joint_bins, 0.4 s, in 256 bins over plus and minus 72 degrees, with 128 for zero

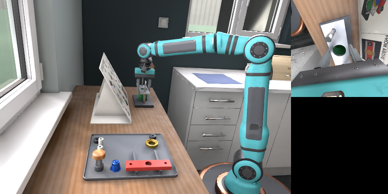R joints 35 4 99 0 77 57, 582 -359 87, 0 0 -100, 100 -2 0, 53. Camera 784 800 473, -17 -92 -35, -98 16 8

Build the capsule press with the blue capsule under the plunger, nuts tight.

128 128 128 128 128 128 101
